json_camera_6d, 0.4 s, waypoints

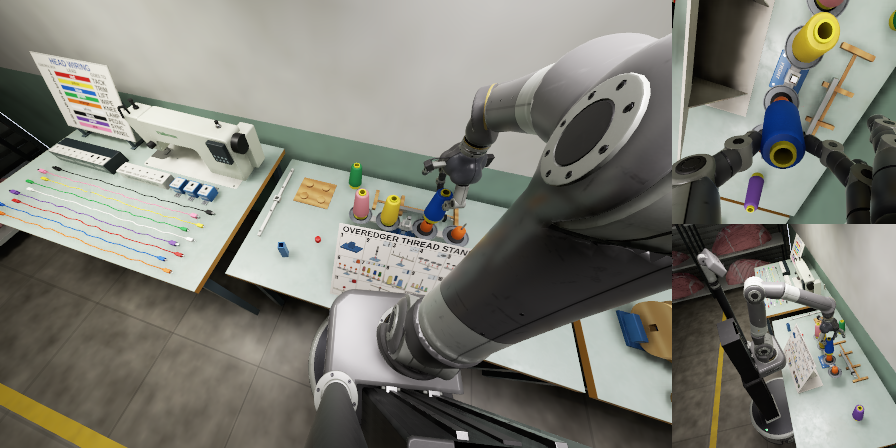R 326 -87 677, 4 50 87, -4 -86 50, 44, tips 0 -36 176, 30 101 174, 0 31 178, -30 94 176. Base. Camera 1567, 0 -51 -86
{"arm": {"position": [0.326, -0.087, 0.677], "rotation": [-0.998, 0.060, 0.015, -0.044, -0.864, 0.501], "gripper": 0.044, "thumb": [0.000, -0.036, 0.176], "index": [0.030, 0.101, 0.174], "middle": [0.000, 0.031, 0.178], "ring": [-0.030, 0.094, 0.176]}, "base": [0.000, 0.000, 0.000]}

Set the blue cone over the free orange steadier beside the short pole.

{"arm": {"position": [0.331, -0.061, 0.719], "rotation": [-0.998, 0.060, 0.016, -0.044, -0.866, 0.498], "gripper": 0.029, "thumb": [0.000, -0.024, 0.173], "index": [0.030, 0.101, 0.174], "middle": [0.000, 0.014, 0.173], "ring": [-0.030, 0.094, 0.176]}, "base": [0.000, 0.000, 0.000]}
